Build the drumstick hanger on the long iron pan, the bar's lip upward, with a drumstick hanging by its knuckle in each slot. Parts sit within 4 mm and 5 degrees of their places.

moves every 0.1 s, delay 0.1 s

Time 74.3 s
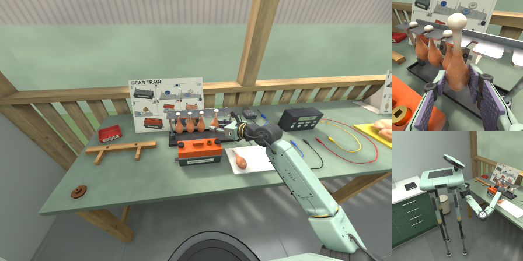C540 R523599373443541571578500562040e589610253 E518540

R497512515499499501500
R497513519
R498512520
R498511520
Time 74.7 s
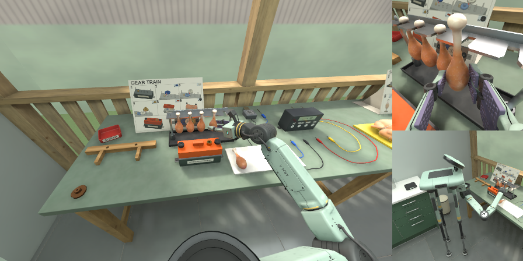C540 R522603380442541570577501563040e588612257 E518540

R498511518
R499511512
R500509506
R500505502
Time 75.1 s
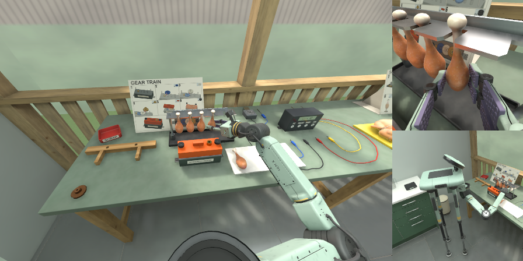C540 R522609387442541570577501563040e586614263 E518540

hold
hold
hold
R500500500500500500510
R500500500500500500506
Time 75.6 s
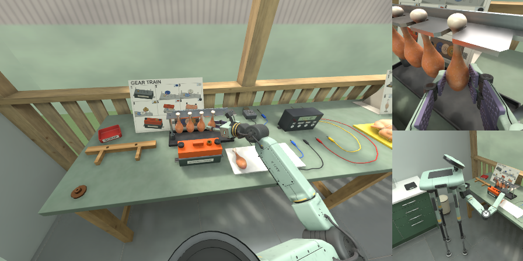C540 R522609387442541571578501563040e586614263 E518540

hold
hold
R503498496499500499503
R508494490496500497500
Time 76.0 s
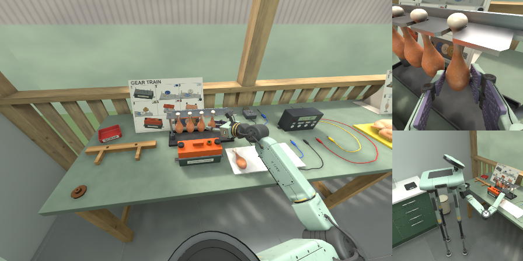C540 R522609387442541570578501563046e586614263 E518540

R514489483493500494500
R519486477490500492500
R519485477489501491500
R513488483490503492500
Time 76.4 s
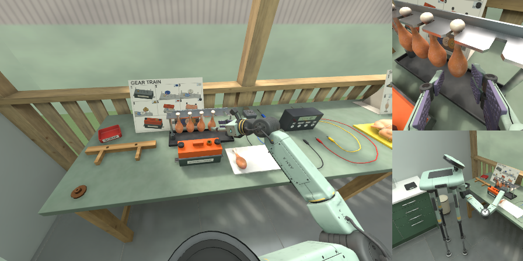C540 R528604379447554565578501562049e590604260 E518540

R510490486490505492504
R508492486489506491500
R509493485487508490500
R509494484487508490500
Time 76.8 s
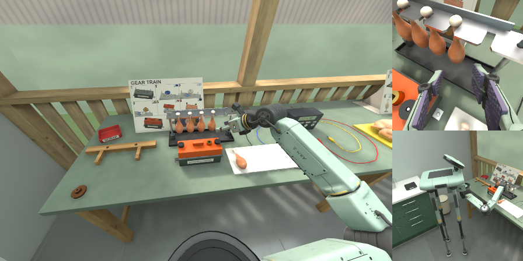C540 R533600372460570559583500556053e593588258 E518540

R510495482487508490500
R510496481486509490500
R511497480486509491500
R511500480486508492500
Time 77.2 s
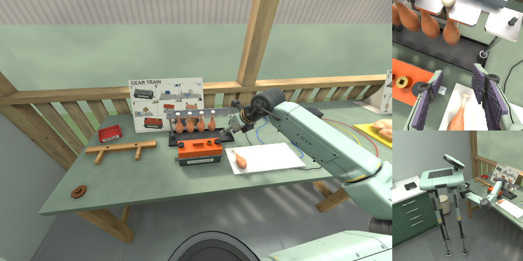C540 R537598364479586547590497544053e592570258 E518540

R512502479486508492500
R511503479485508492500
R510504479485509493500
R509506479485509494500
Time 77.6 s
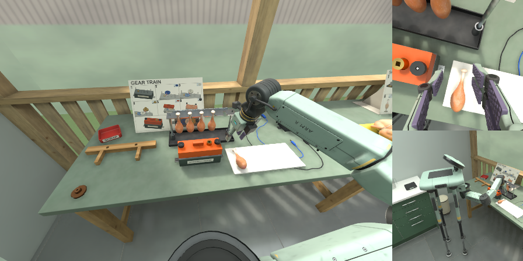C540 R543599353496596527595495531053e589555259 E518540

R510508479484509494500
R509510481484508494500
R507512482485508495500
R506514483485508495500
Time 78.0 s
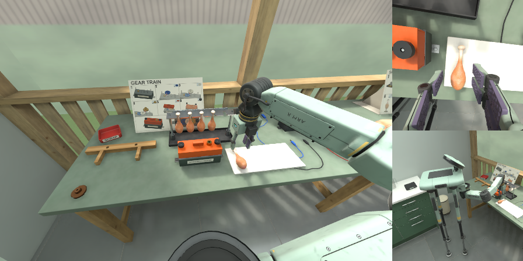C540 R546603344506600503598493520053e586549263 E518540

R506513485487507496500
R504509490490505497500
R502506494494503498500
hold
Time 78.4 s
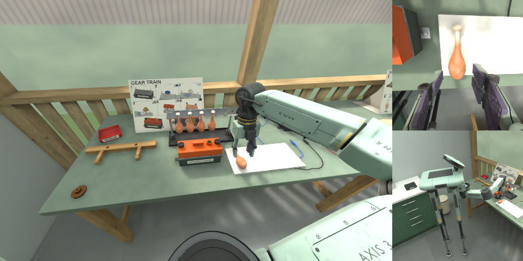C540 R548608340511599488599491513053e584547267 E518540

R500501499499500500500
hold
hold
R500506500495501500500
